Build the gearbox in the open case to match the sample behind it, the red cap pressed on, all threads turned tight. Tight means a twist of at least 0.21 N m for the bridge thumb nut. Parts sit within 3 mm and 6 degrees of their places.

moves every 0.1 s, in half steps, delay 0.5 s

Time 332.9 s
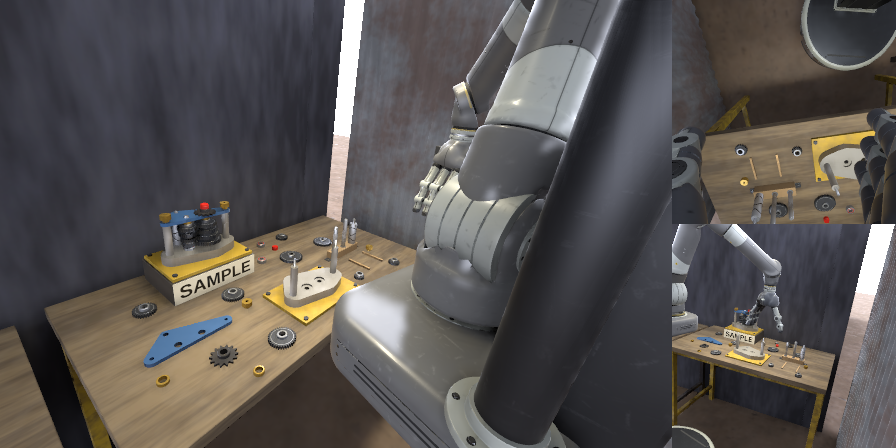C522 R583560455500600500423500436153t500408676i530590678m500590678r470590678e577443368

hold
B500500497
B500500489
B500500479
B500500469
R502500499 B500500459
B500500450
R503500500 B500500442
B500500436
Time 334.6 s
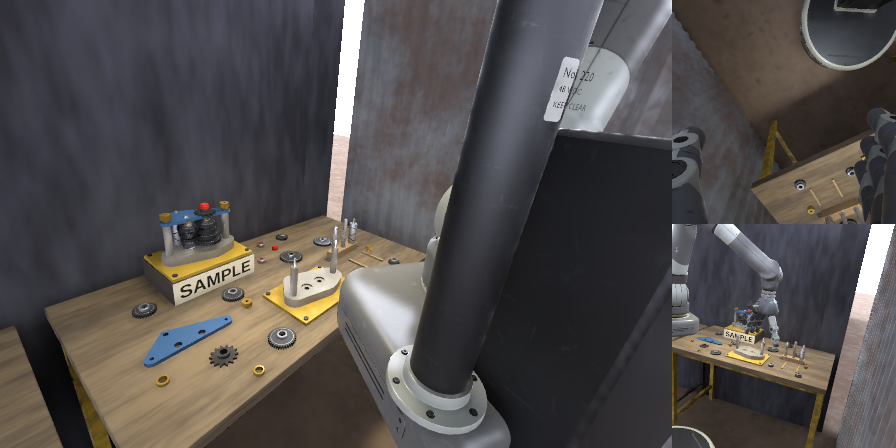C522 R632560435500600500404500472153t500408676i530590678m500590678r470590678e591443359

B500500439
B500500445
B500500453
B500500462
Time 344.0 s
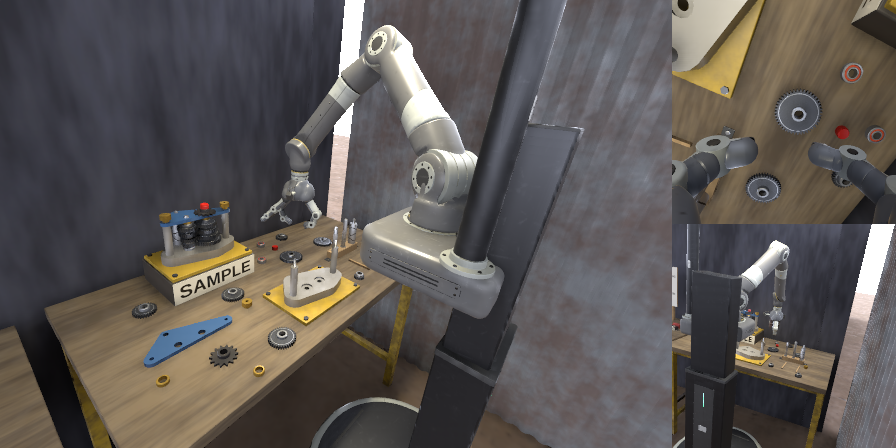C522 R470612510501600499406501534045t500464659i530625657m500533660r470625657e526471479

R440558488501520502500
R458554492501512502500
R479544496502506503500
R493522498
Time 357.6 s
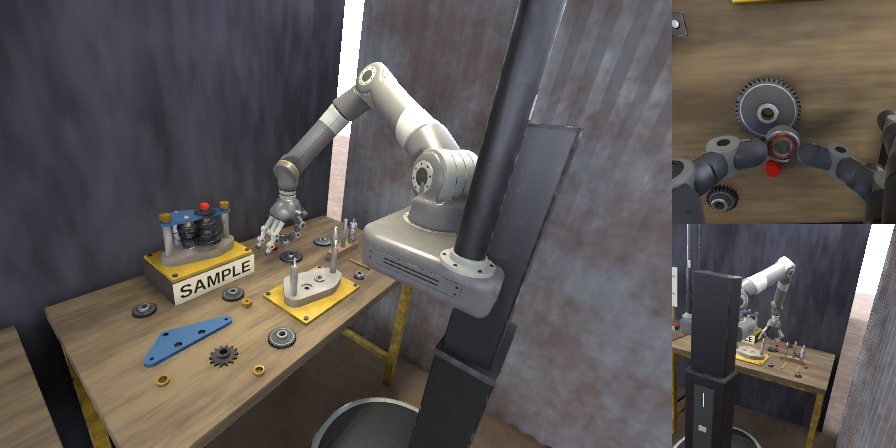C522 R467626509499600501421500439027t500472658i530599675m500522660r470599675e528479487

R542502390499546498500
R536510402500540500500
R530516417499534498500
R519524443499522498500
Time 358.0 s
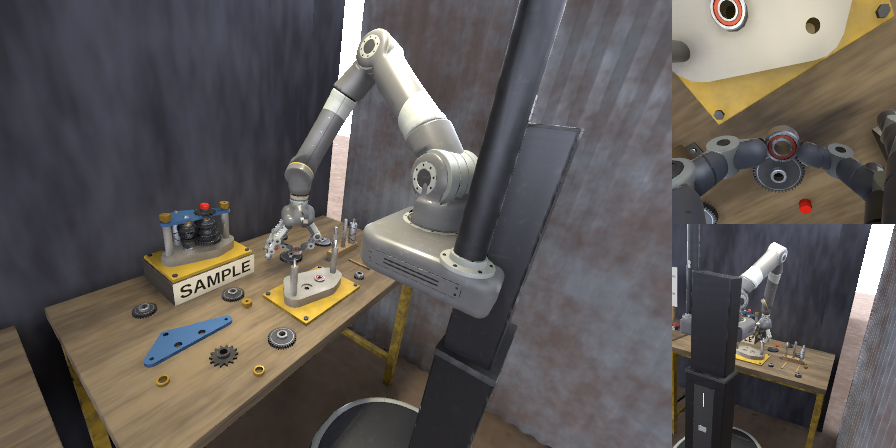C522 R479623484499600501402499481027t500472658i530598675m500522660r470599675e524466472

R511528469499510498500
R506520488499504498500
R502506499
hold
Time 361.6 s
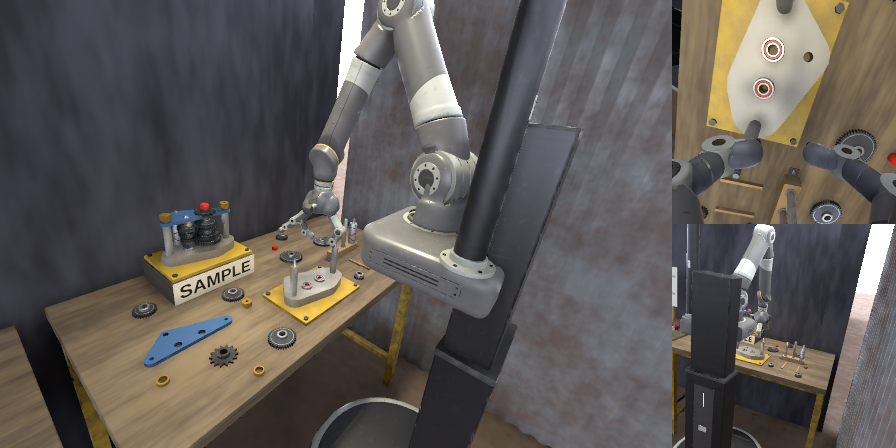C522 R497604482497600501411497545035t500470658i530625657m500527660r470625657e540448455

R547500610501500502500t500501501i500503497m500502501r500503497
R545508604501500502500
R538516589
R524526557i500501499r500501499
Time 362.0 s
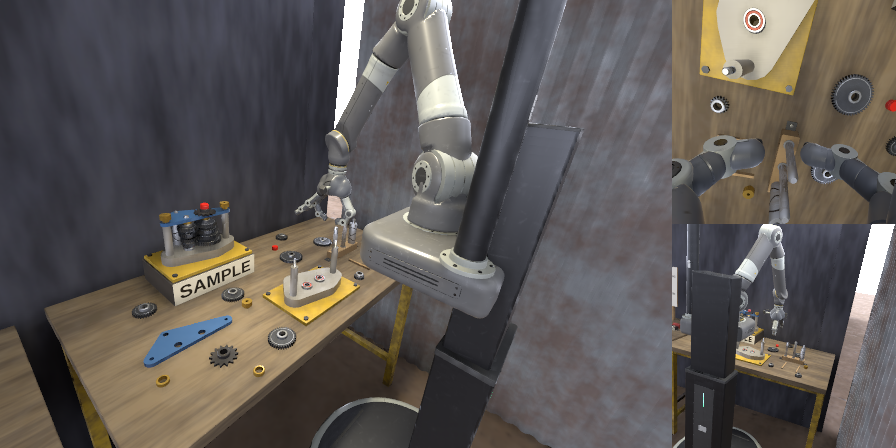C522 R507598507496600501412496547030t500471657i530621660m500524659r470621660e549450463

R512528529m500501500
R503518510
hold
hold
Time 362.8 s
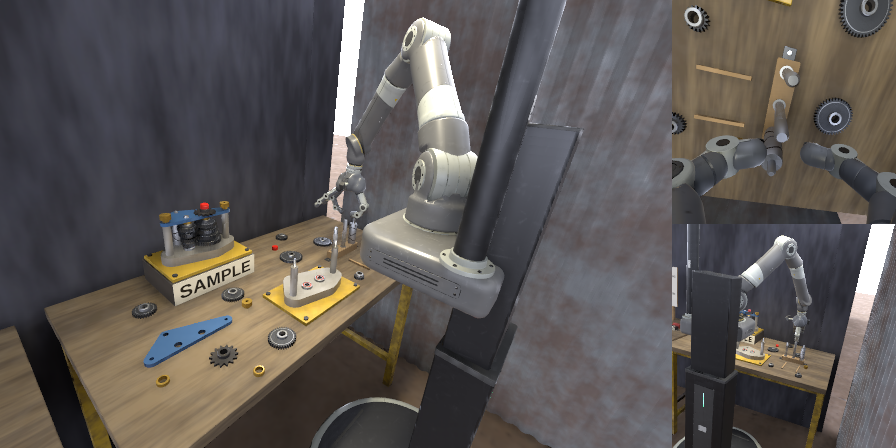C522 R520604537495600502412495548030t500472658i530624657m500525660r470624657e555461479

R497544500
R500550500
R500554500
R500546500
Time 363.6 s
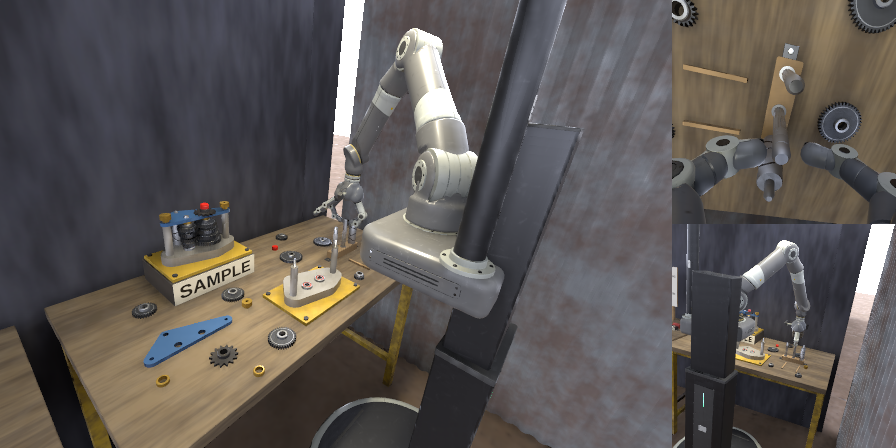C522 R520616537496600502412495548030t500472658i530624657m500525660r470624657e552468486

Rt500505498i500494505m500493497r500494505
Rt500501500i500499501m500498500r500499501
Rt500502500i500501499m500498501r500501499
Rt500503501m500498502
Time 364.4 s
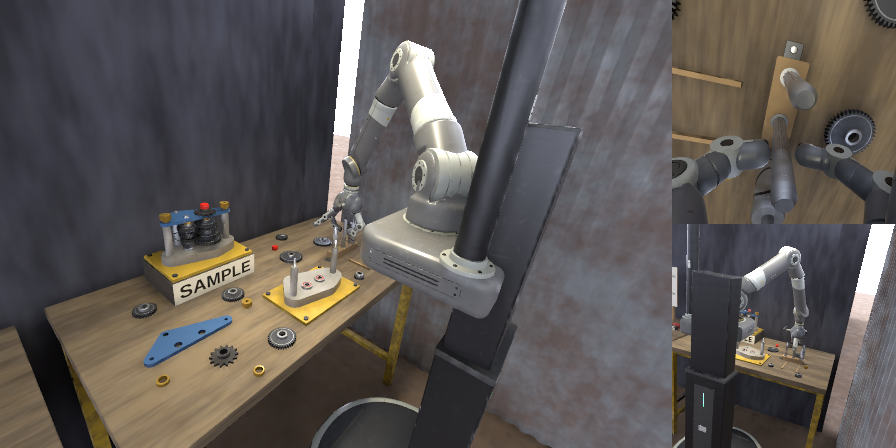C522 R519624537495600503412495548021t500476657i530619662m500520658r470619662e550472489

Rt500501499m500498499
Rt500505498i500500499m500495497r500500499
Rt500508496i500496503m500492494r500496503
Ri500493506m500491495r500493505
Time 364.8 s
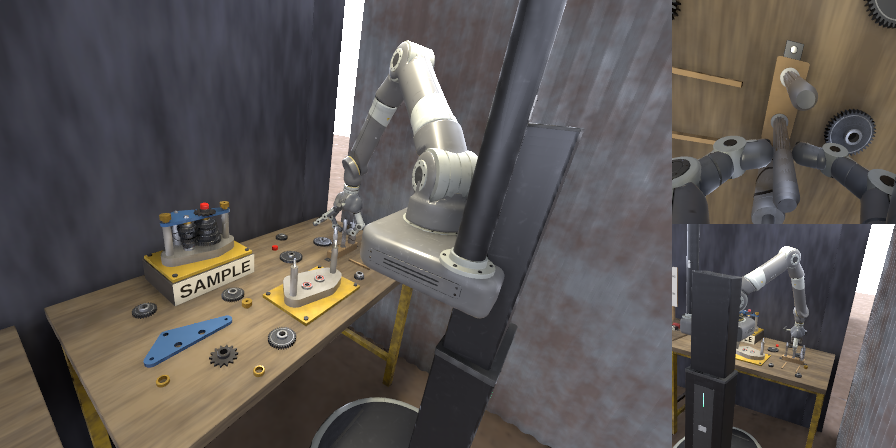C522 R519623537495600503412495548015t500479658i530622660m500517660r470622660e550472489

Rt500508497i500494505m500490495r500494505
Ri500495503r500496503
Ri500496503
Ri500497502r500498501
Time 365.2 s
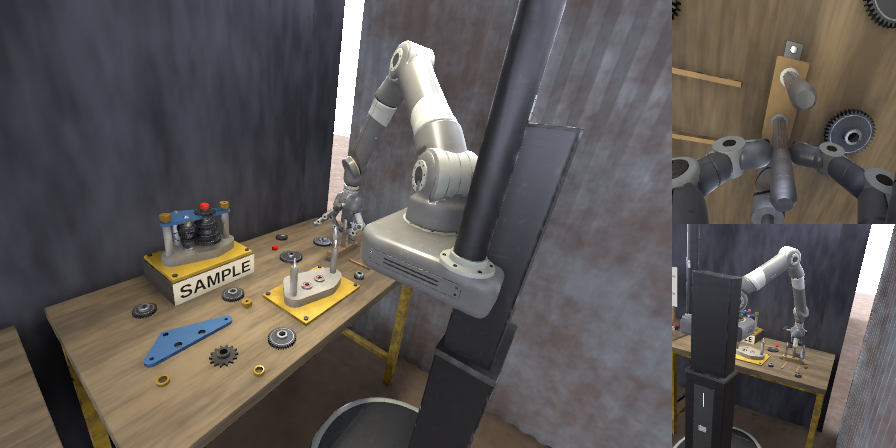C522 R519624537495600503412495548013t500479658i530619662m500515660r470619662e550472489

Rm500489495
hold
R500492500r500497502
R500482500i500499501r500495503
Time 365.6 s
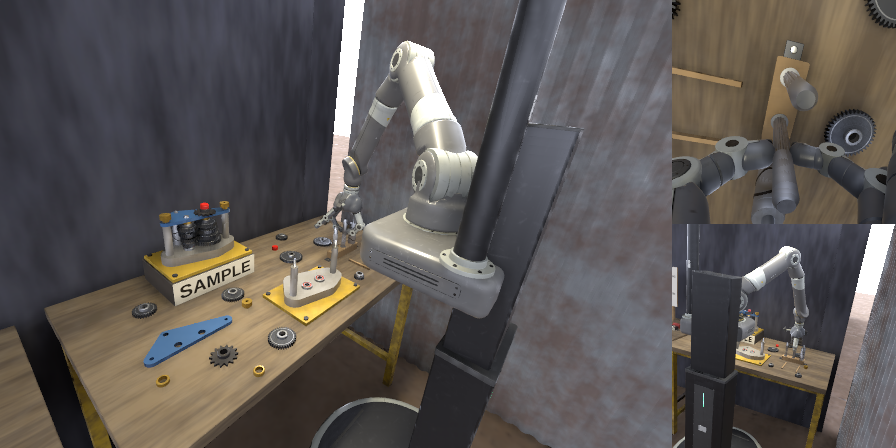C522 R519624537495600503412495548011t500480657i530609670m500515659r470610669e550472489

R502462499
R502444493
R505442474500502500500i500500499m500489494r500498501
R505450448500504500500
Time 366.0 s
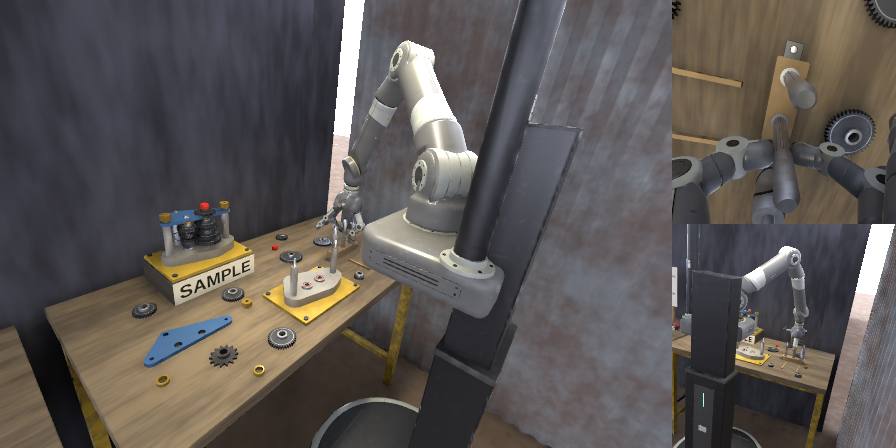C522 R519623537495600503412495548012t500480657i530608670m500515660r470608670e550471488

R497460417500506500500
R483466392500508500500r500498501
R465474386499508498500e480456435
R450478389499508498500
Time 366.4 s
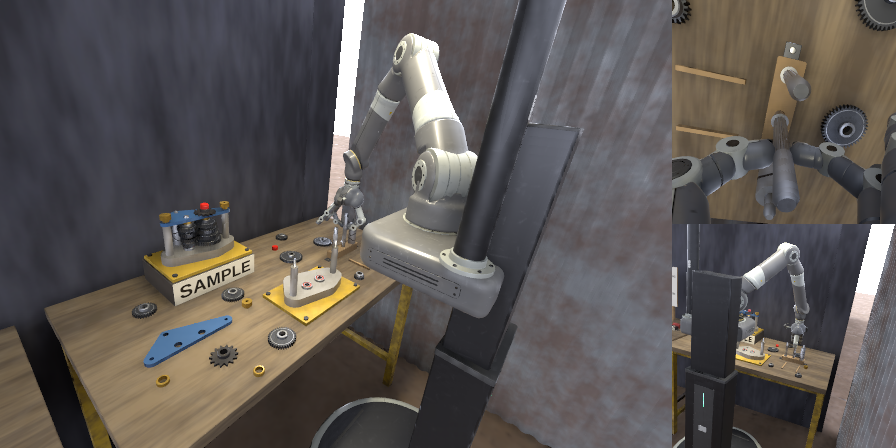C522 R520614536495600503412494548012t500480658i530606672m500515660r470603673e552464482

R444484391497508500500
R442486391498506501500
R448492389498506501500
R455498388497508500500
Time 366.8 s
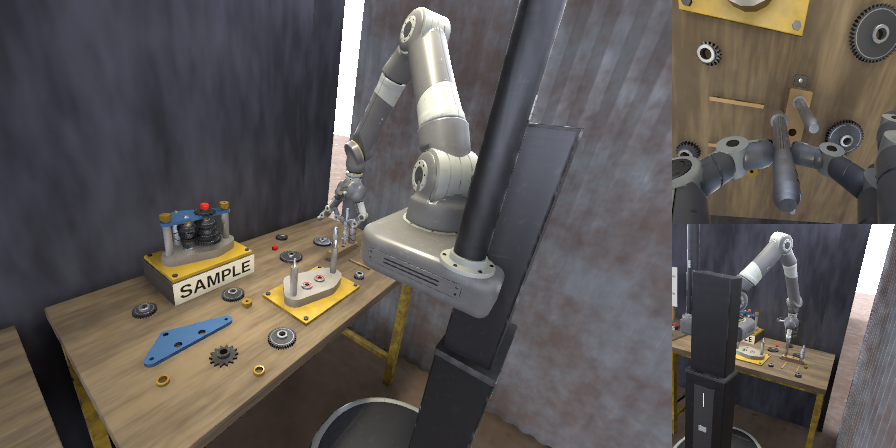C522 R518606516495600504415494552011t500480658i530602674m500515660r470602674e550453467

R467510392497508500500
R480522402500506500500
R492530430
R498532464498502501500
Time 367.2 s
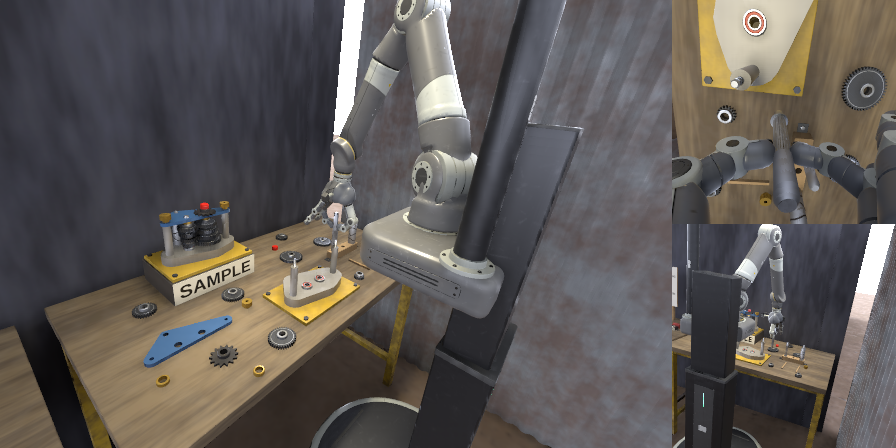C522 R505603492495600504418494557011t500480658i530602674m500515660r470601674e542447453

R500520487
R502506499
hold
hold
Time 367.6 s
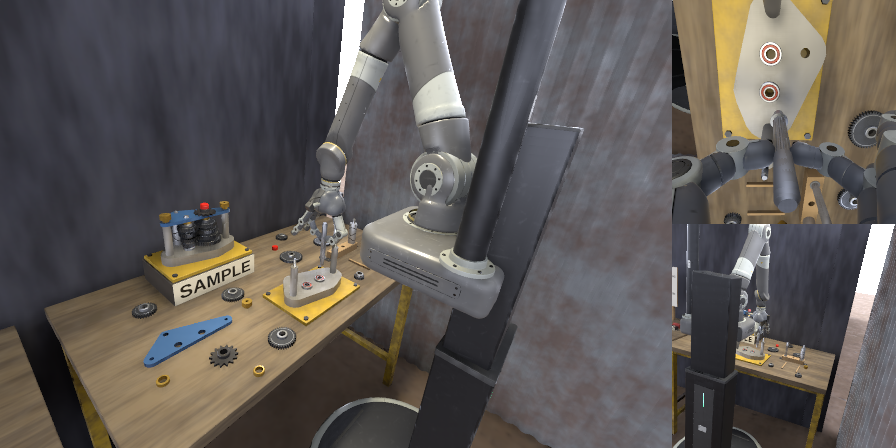C522 R499606469496600505421494561011t500480658i530602674m500515660r470601674e533446445

hold
R500502500
R500508497
R499510498
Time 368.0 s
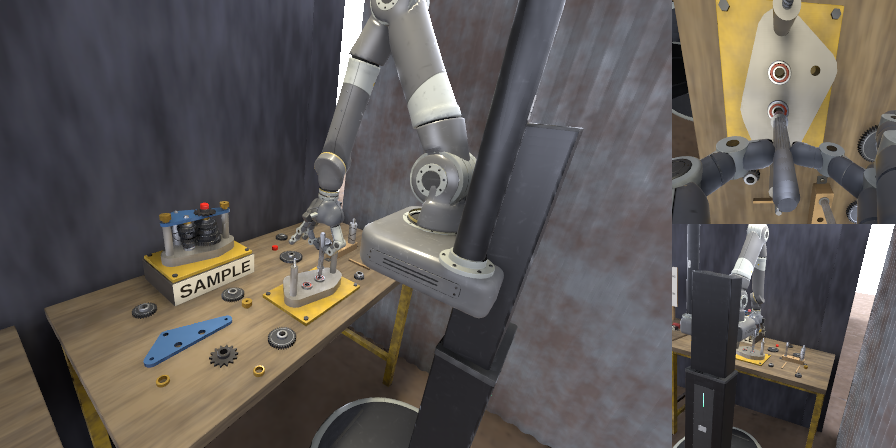C522 R499610466495600504422494562011t500480658i530602674m500515660r470601674e530448446

R499510498
R499510498
R502510499
R500508500
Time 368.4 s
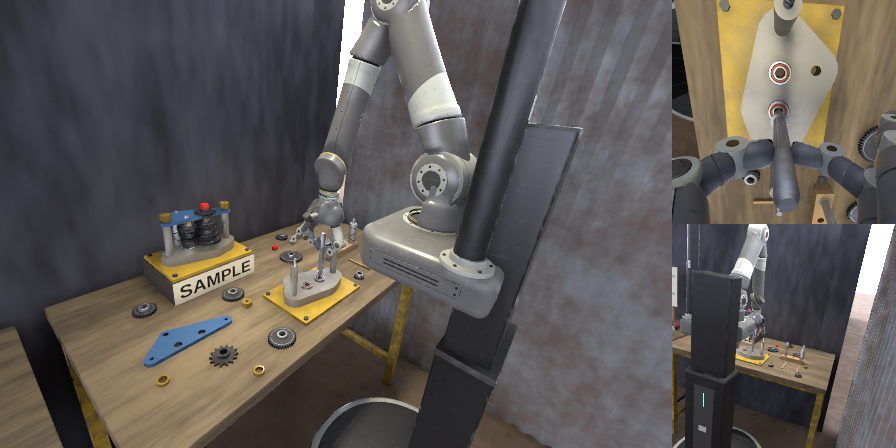C522 R499610466495600504422494562011t500480658i530602674m500515660r470601674e529448447

R500508500
R500510500
R500510500
R500508500
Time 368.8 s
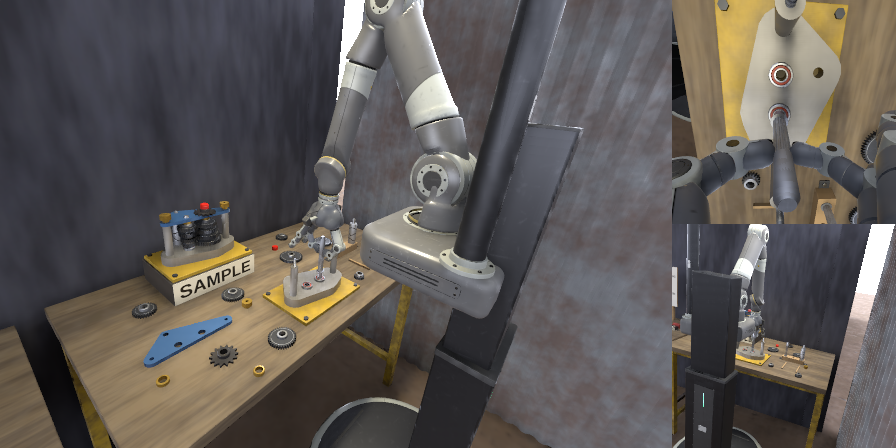C522 R499613466495600504422494562011t500480658i530602674m500515660r470601674e526450448

R500508500
R500510500
R500510500
R500510500
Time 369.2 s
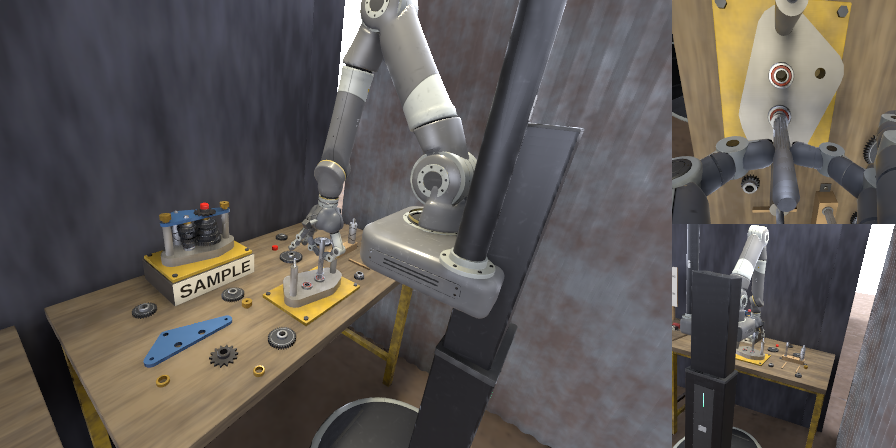C522 R499616466496600504422494562011t500480658i530602674m500515660r470601674e524451449

R502506499
hold
hold
R500500500t500506498i500506497m500490495r500499500
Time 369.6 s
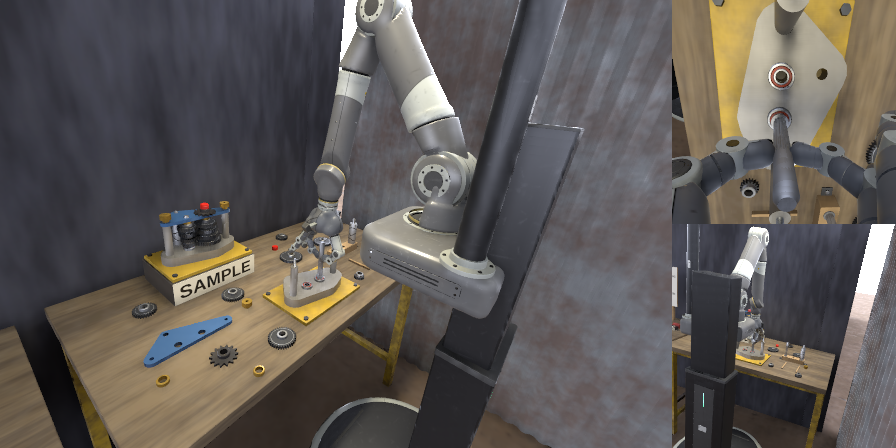C522 R499618466495600504422494562011t500480658i530602674m500515660r470601674e521453450

Rt500503499i500503499m500495498
Rt500499500i500499500m500500501r500501500
Rt500498500i500497502m500502500r500501500
Rt500497500m500503500
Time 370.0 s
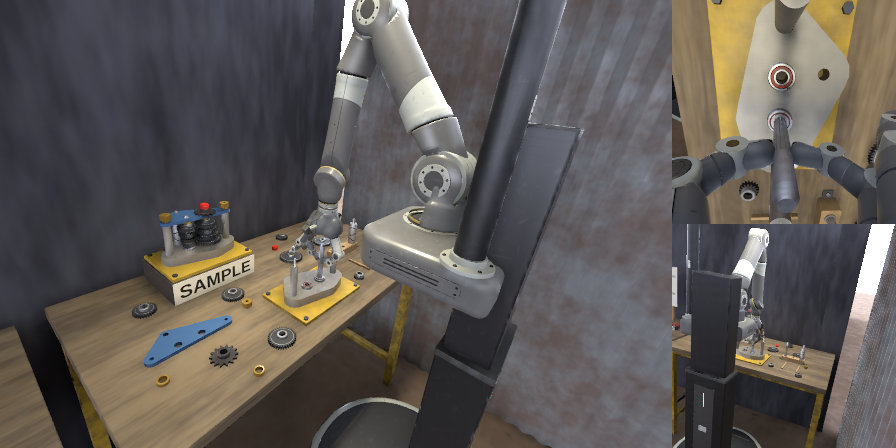C522 R499619466495600504422494562011t500480657i530602674m500515660r470601674e520454451

Rt500496499m500504499
Rt500492500i500510493m500509500r500509495
R500498500t500495500i500513491m500507500r500516489
R500492500i500518487r500516489
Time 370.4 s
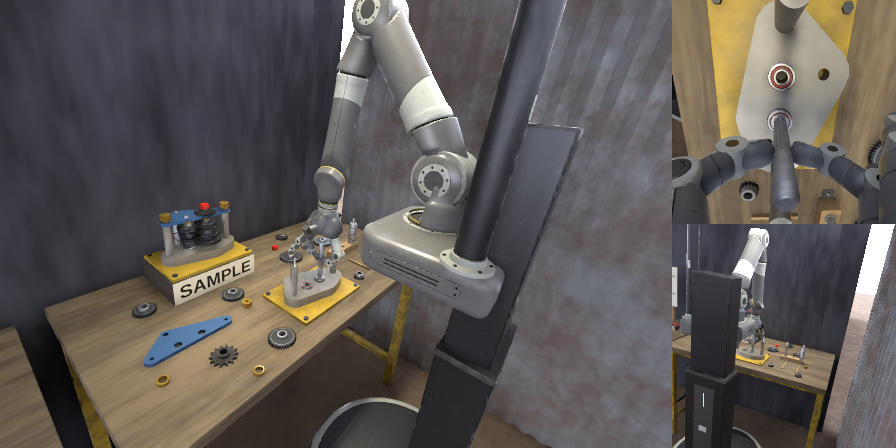C522 R499619466495600504422494562014t500479658i530600675m500516660r470601674e520454450

R501484502i500515489r500509493
R506468511r500508494
R511454524i500505496
R515442549i500505496r500505496
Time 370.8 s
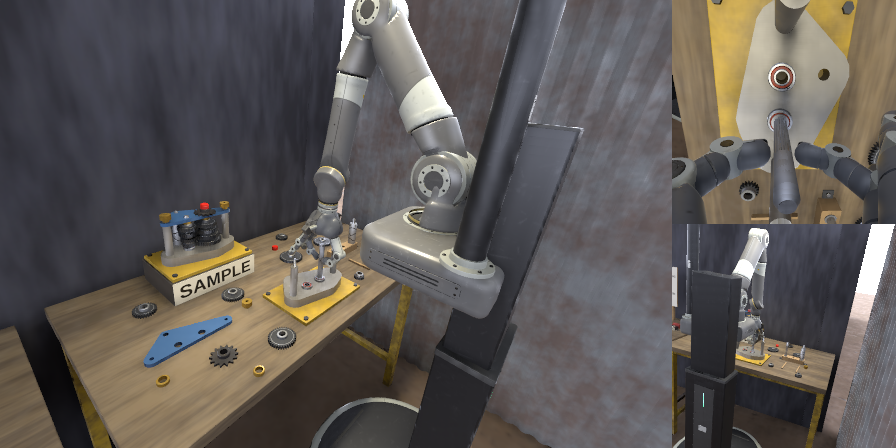C522 R499619466495600504422494562027t500473657i530604673m500523660r470609669e521454450

R516438573i500505496m500501500r500505496e570474499
R515450592499500498500i500505496r500505495e554488511
R513466603i500505496r500505495e538502529
R517484611i500505495
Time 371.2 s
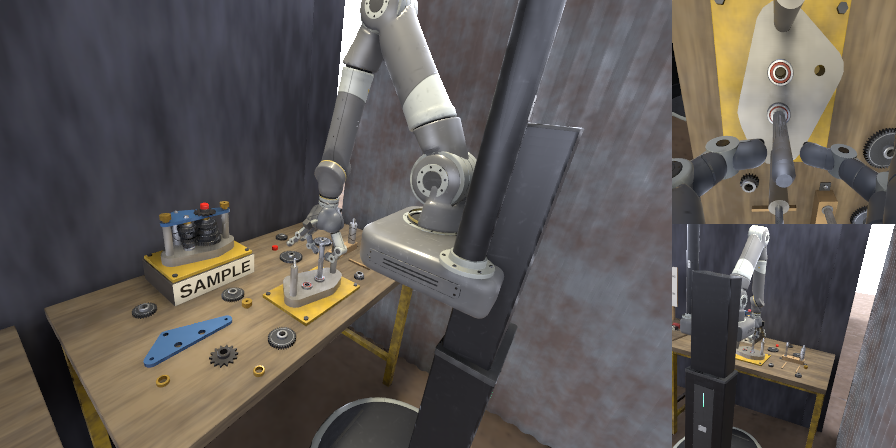C522 R500612468495600504422494562030t500472657i530615665m500525660r470617663e529449449

R520498611r500503497
R520508611i500504496
R520512608500500500500r500503497
R519518601r500503497
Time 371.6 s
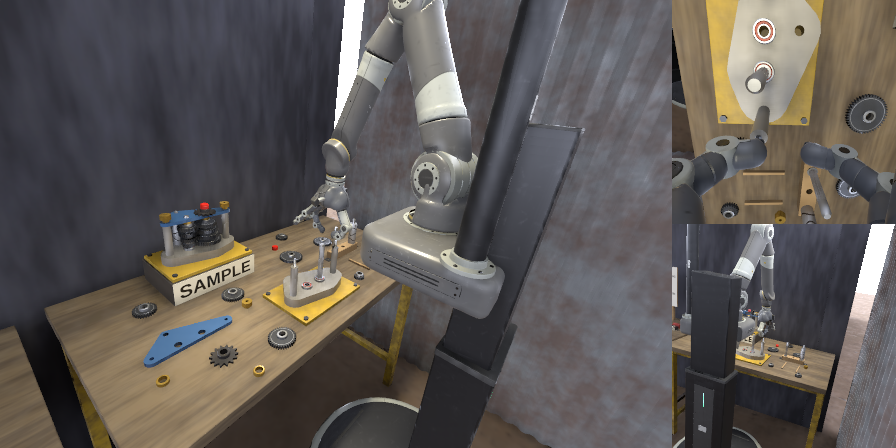C522 R503601487496600504421494562030t500472658i530620661m500526660r470620661e542446452

R517524585r500506494
R511528554
R502528526i500505496r500507494
R499516508
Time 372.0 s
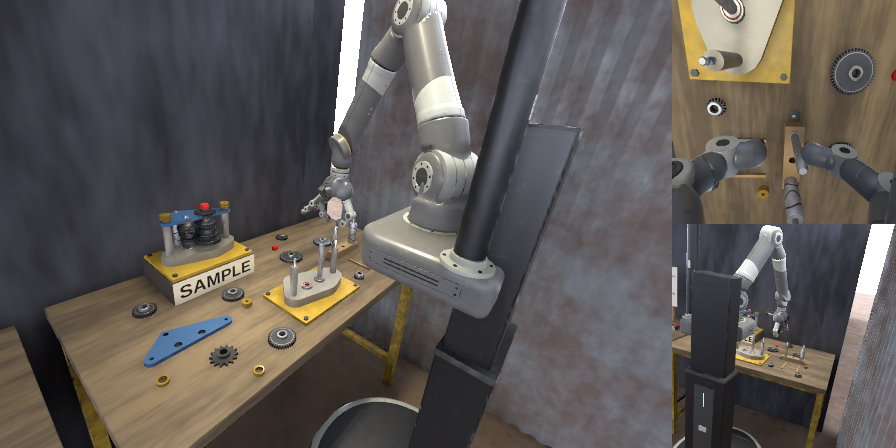C522 R508602512496600503421495562030t500472658i530620661m500526660r470619662e545452465

Rr500503497
Ri500501499r500503497
R502500499r500503497
R502504499
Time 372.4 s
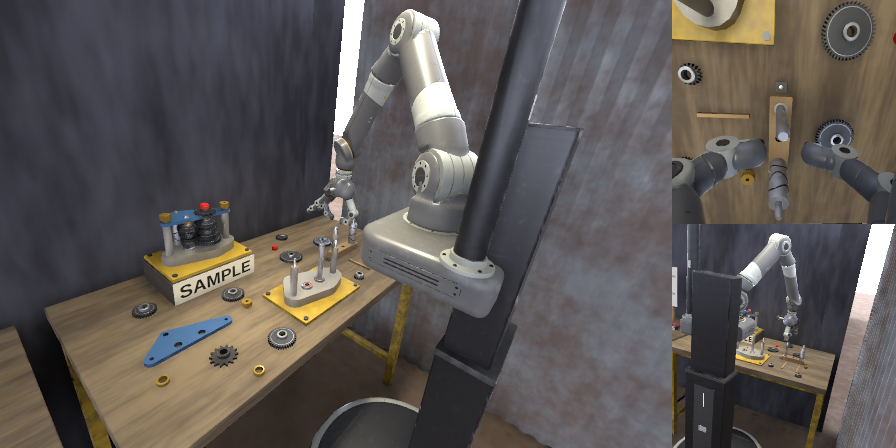C522 R510608525496600502422495562030t500472658i530621660m500526660r470619662e545459475

R502512499
R500520497
R499528498r500504496
R500534500
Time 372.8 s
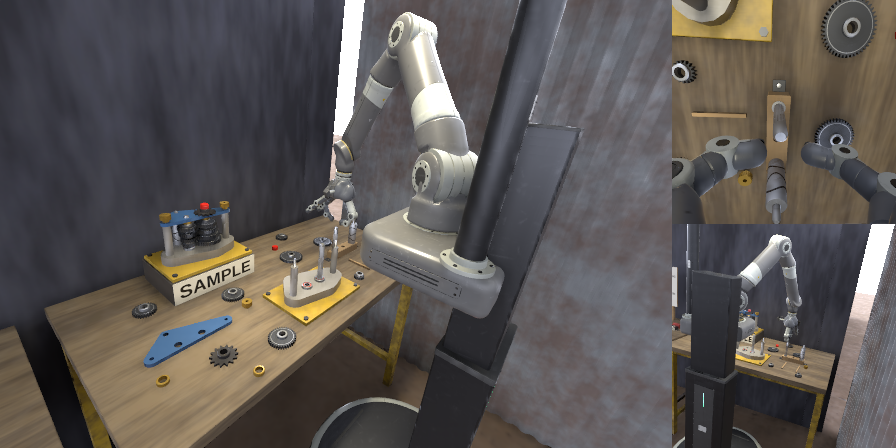C522 R510609525496600503422495562030t500472658i530625657m500526660r470621661e545459475

R500542500
R500544500
R499536498
R500526500m500499500r500503497
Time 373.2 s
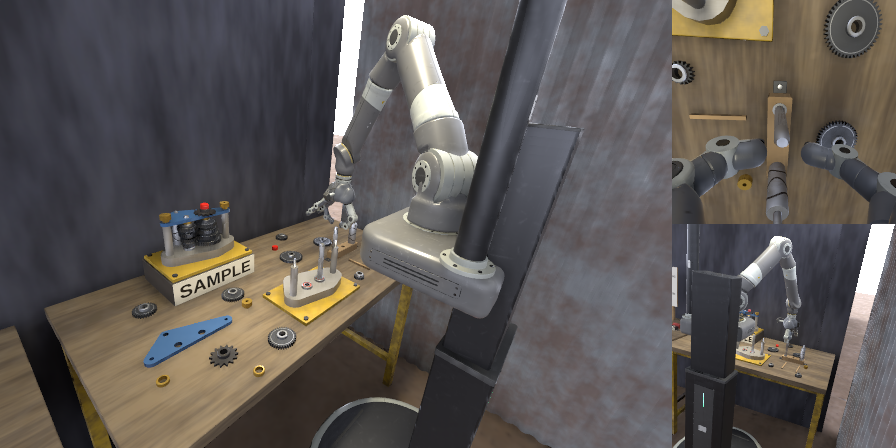C522 R510613525496600503422495562030t500472658i530625657m500526660r470622659e544462477

R500518500t500502499i500498502m500496498r500502498
R500512500t500500501i500499500m500499500r500503497
R500506500t500503499i500498501m500496498r500502498
Rt500505498i500495504m500493497r500499501
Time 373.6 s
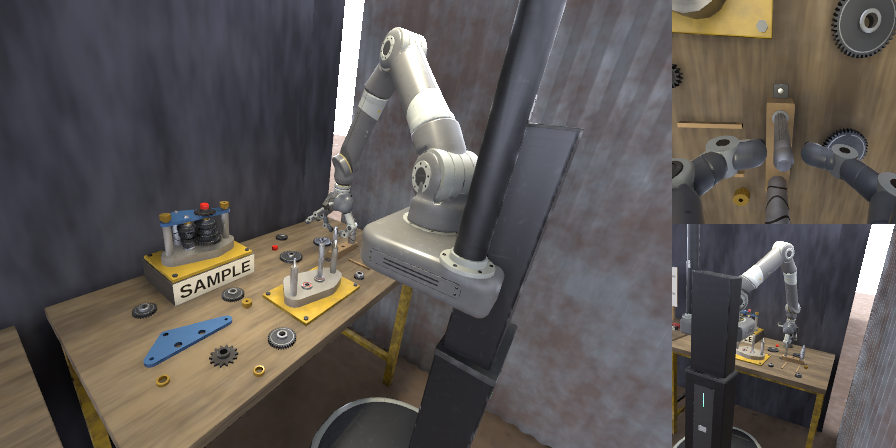C522 R510622525496600503422495562030t500472658i530625657m500526660r470622659e541467482

Rt500501500i500503497m500498500r500503497
Rt500503499i500503498m500496499r500501499
Rt500503502i500508493m500498503r500505495
Rt500503501
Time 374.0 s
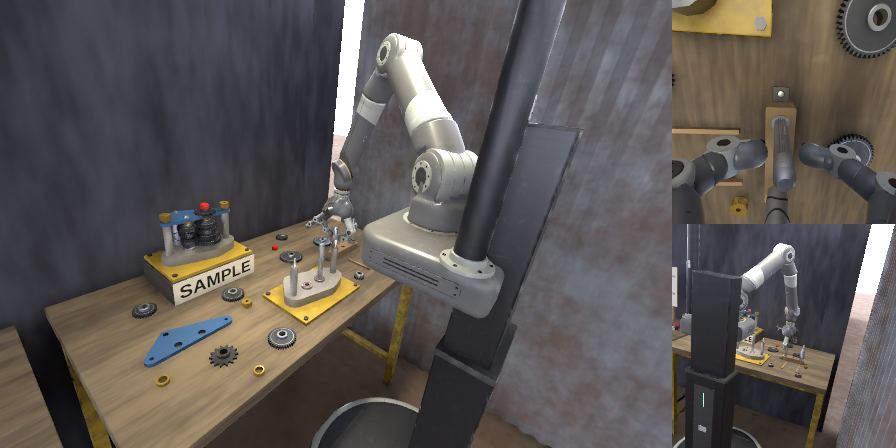C522 R510625525496600503422495562028t500473658i530621660m500524659r470621660e540469484

Rt500504501m500497502
Rt500504500m500495500
Rt500504500m500495500
Rt500501499i500499501m500497498r500505496
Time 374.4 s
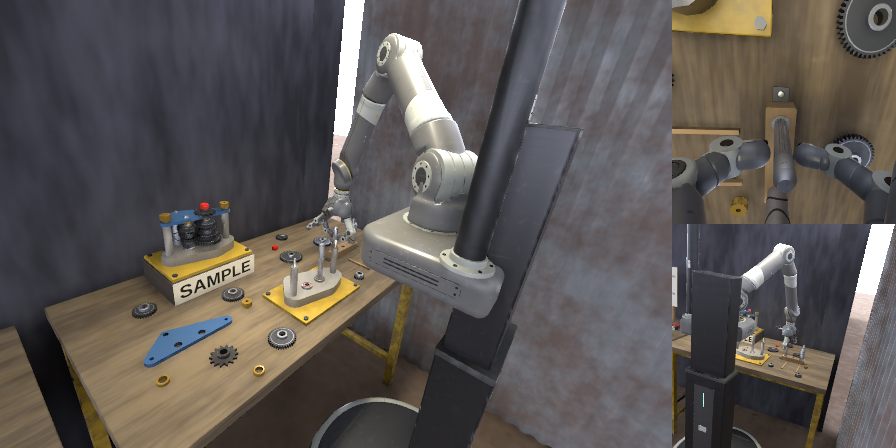C522 R510625525496600503422495562019t500476657i530621661m500519658r470619662e540469484

Rt500503498i500494505m500493496r500502499
Rt500505496i500493506m500489493r500497502
Rt500506496i500493506r500492506
Rt500507496i500492506m500489494r500492506
Rt500507497i500492506m500489495r500492506
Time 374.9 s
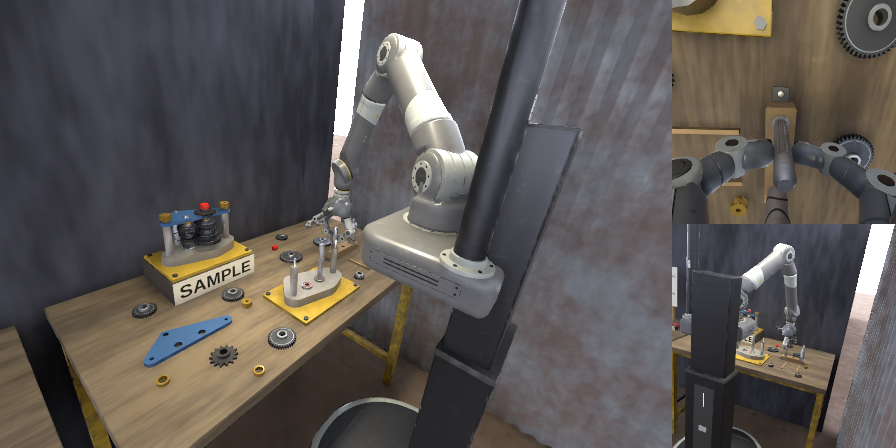C522 R510625525496600503422495562013t500480658i530625657m500516661r470620661e540469484

Ri500492506r500492505
Ri500492505r500492505
Ri500492505r500492505
R500498500i500493504r500492505
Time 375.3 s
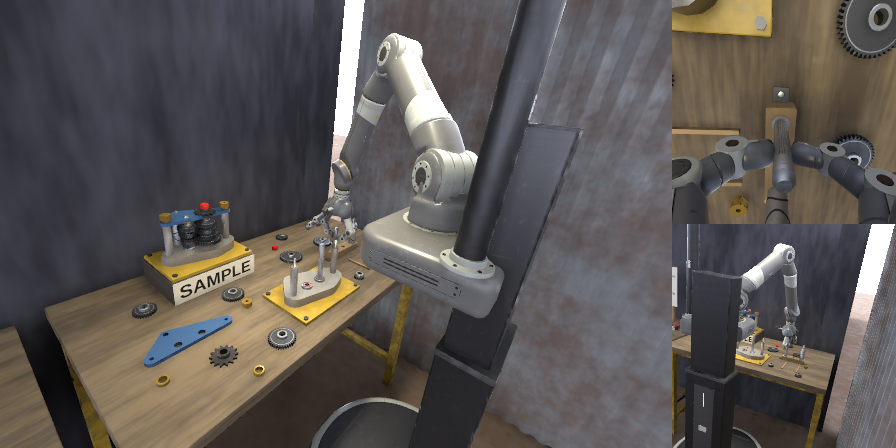C522 R510625525496600503422495562012t500480657i530618663m500515659r470616664e540469484

R500490500i500493504r500492504
R500478500
R500460500
R498444494i500497501r500496501
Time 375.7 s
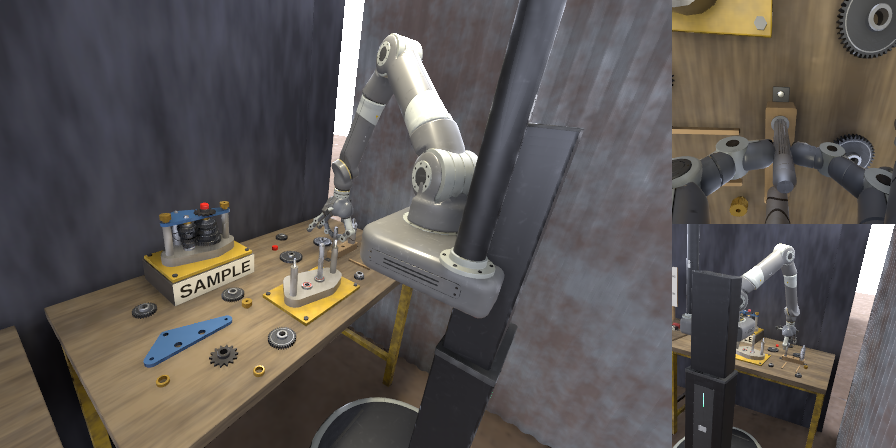C522 R510625525496600503422495562012t500480657i530608670m500515660r470607670e540469484

R490440470
R481446442i500497501
R468452416i500496501
R461458396
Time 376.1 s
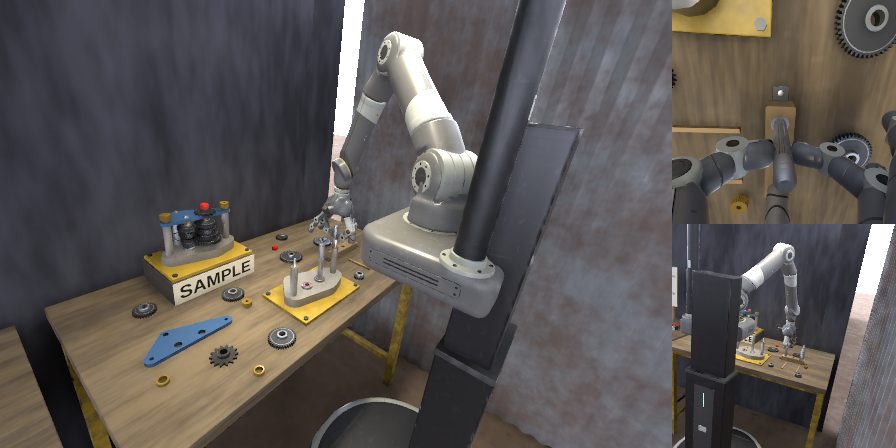C522 R510622525496600503422495562012t500480657i530601674m500515660r470598675e541466481

R459464388
R461470386
R461474386
R461478384
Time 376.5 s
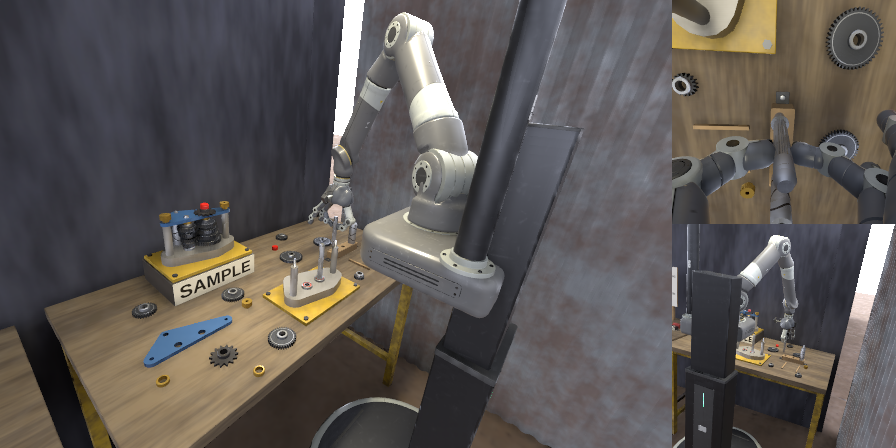C522 R507609516496600504422494562012t500480657i530597675m500515660r470594676e541456469

R464488381
R468502383
R478526393
R488546409
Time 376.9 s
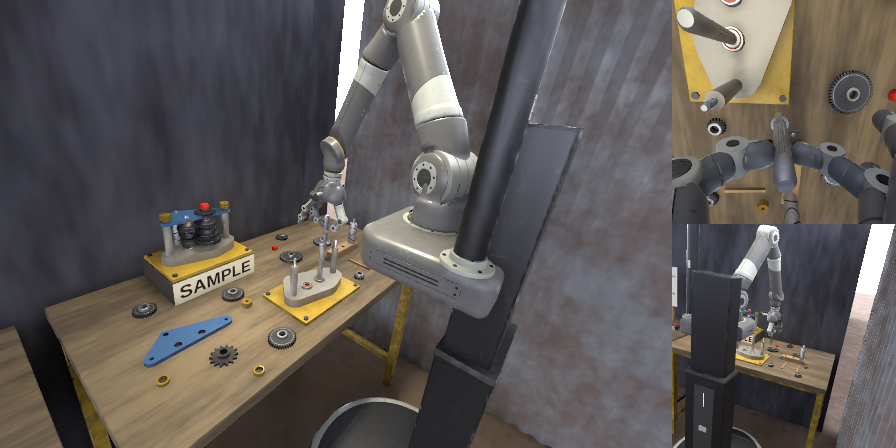C522 R498602491496600504422494562012t500480657i530594676m500515660r470594676e537447452

R495550441
R498542471
R501522492
R502504499500500500500
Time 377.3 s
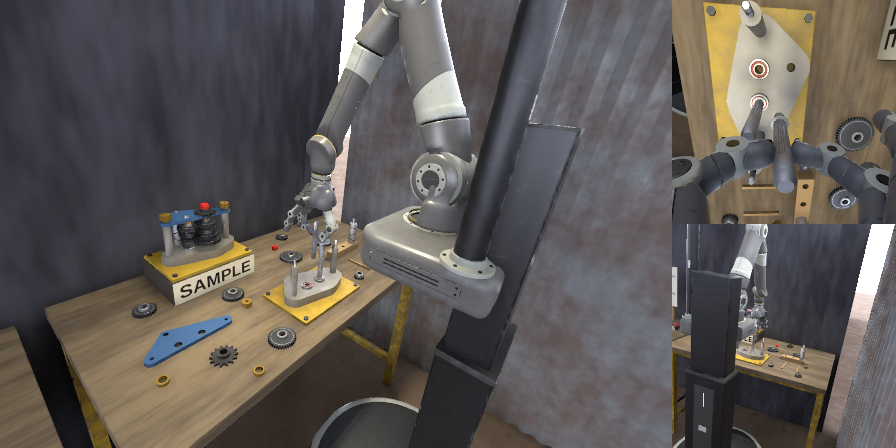C522 R490601465496600504422494562012t500480657i530594676m500515660r470594676e532445440

hold
hold
R500500500
R500504500
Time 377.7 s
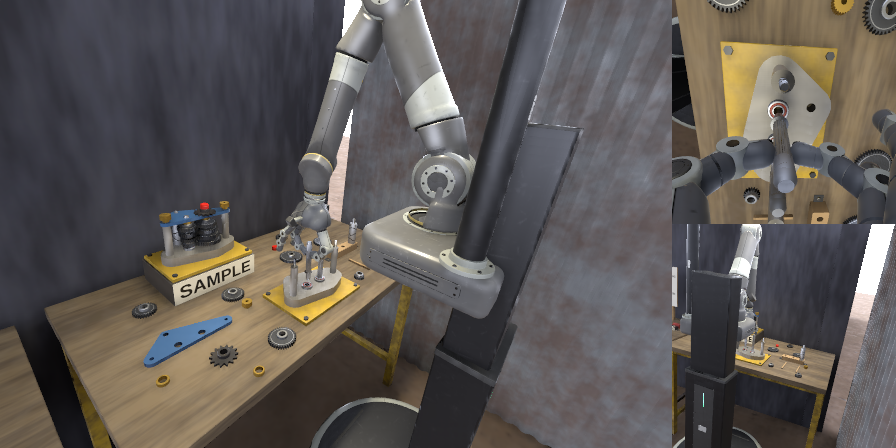C522 R489611454496600503422495562012t500480657i530594676m500515660r470594676e522449439

R499508498
R499510498
R499510498
R500508500
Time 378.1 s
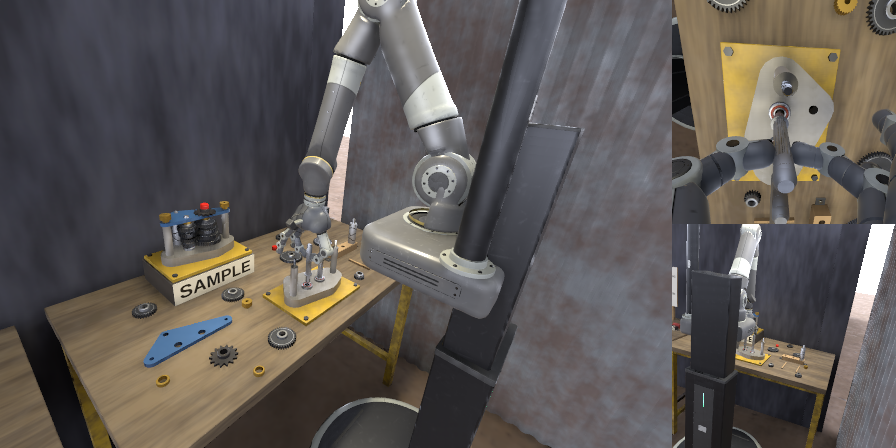C522 R489611454496600504422495562012t500480657i530594676m500515660r470594676e522449439

R500510500
R500510500
R500510500
R500508500
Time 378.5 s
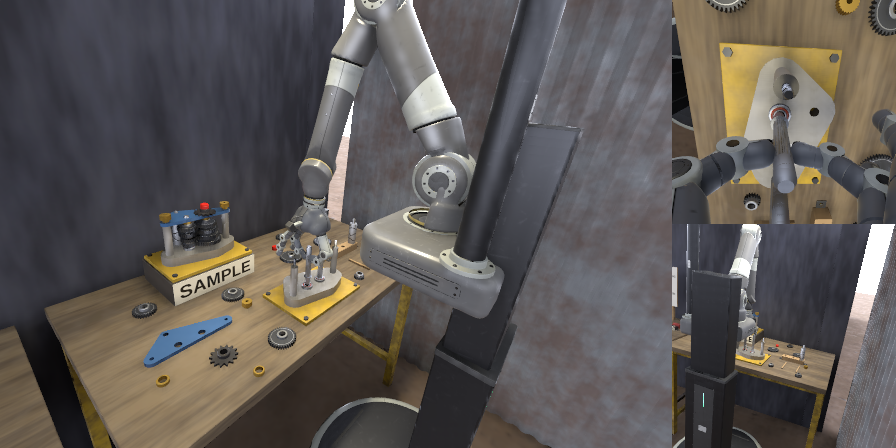C522 R489613454496600503422495562012t500480657i530594676m500515660r470594676e519450440

R500508500
R500510500
R500510500
R500510500
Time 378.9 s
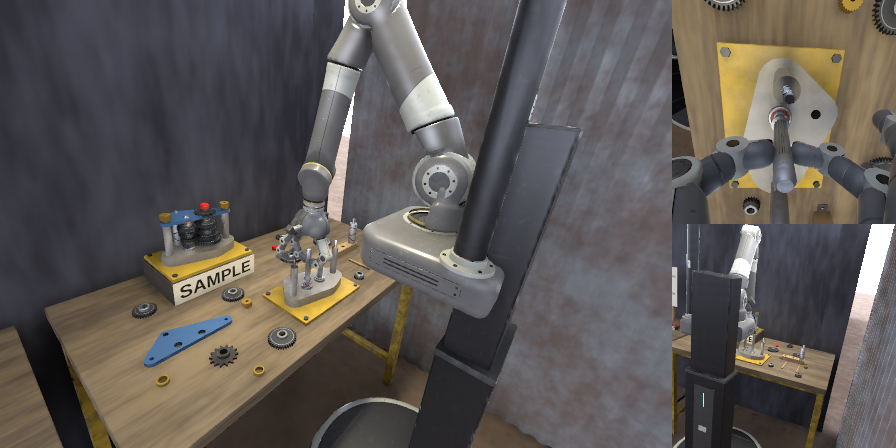C522 R489616454496600503422495562012t500480657i530594676m500515660r470594676e517452440

R502510499
R500510500
R500506500
R500502500
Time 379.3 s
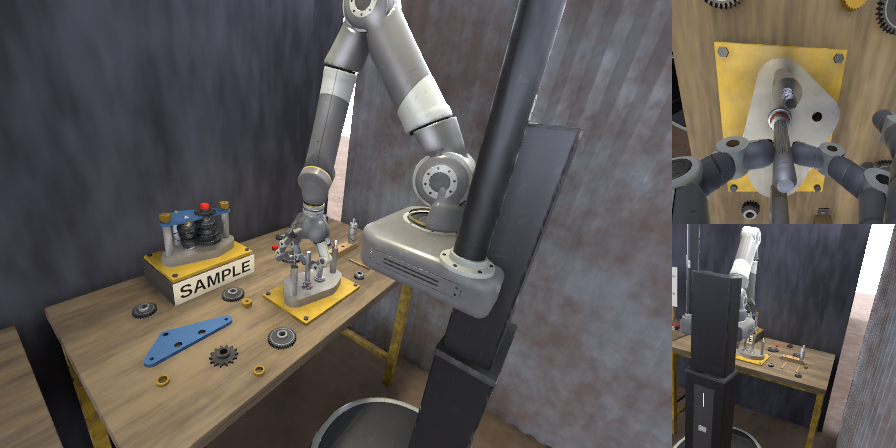C522 R489618454496600503422495562012t500480657i530594676m500515660r470594676e514454441

hold
hold
Rt500503499m500493497
Rt500501500m500499500
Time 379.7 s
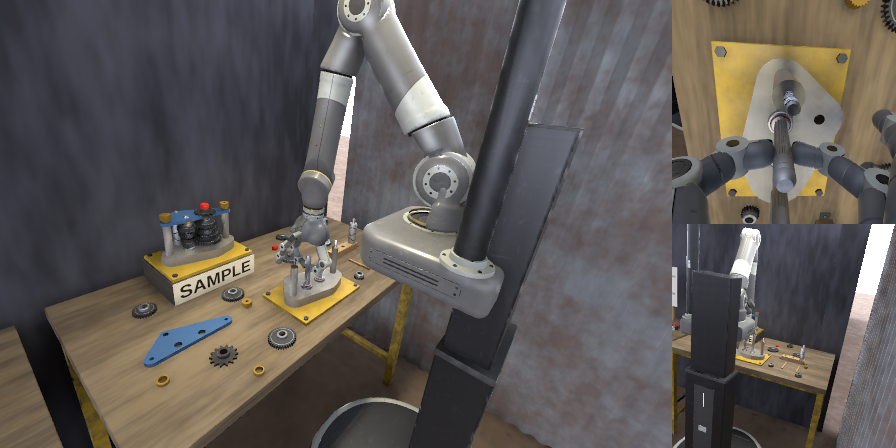C522 R489621454496600504422495562012t500480657i530594676m500515660r470594676e512455441

Rt500499500m500501500
Rt500497500m500503500
Rt500496500m500503500
R500500500t500492501i500507497m500508500r500507497
Rt500494500i500515492r500515492
R500498500t500496500i500522488r500521488
R500492500t500499500i500519488r500519488
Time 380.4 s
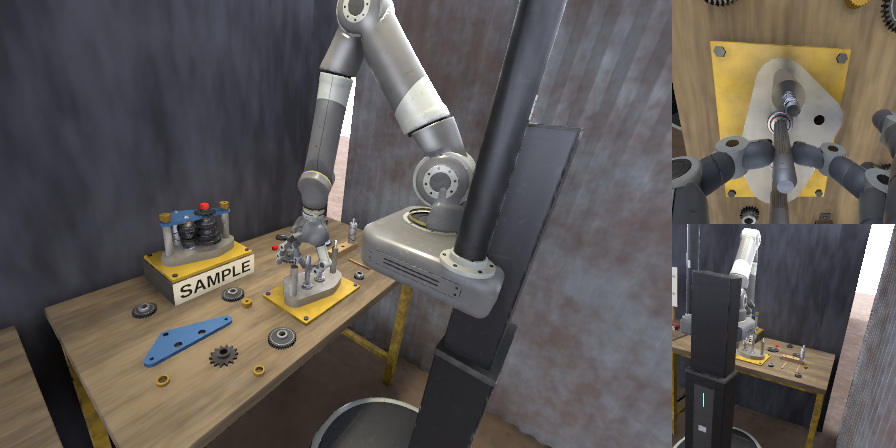C522 R489621454496600504422495562014t500479658i530594676m500517660r470594676e512455441

R501480502i500515489r500516489
R506460508500502500500i500509492
R516440518500504500500r500506495
R531424534499508498500i500504497
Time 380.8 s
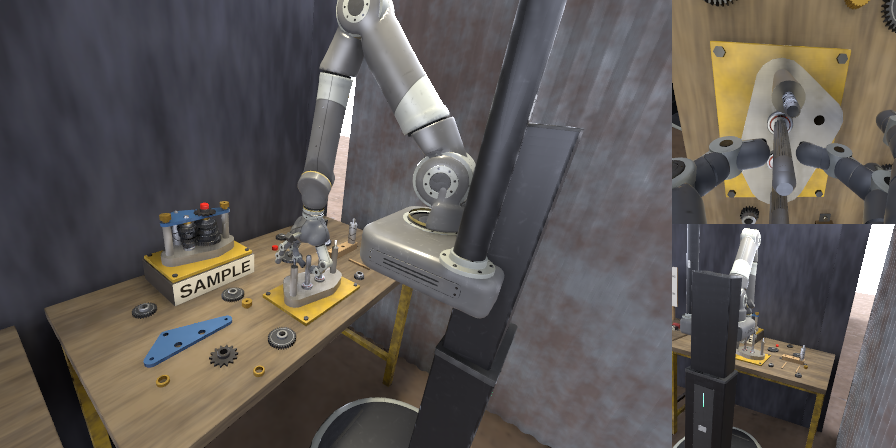C522 R489621454496600504422495562027t500473658i530603672m500524660r470604671e512455441

R546422553499514498500t500497500m500503500
R555444571497514500500r500501499
R562474581496512498500
R566508586496512495500
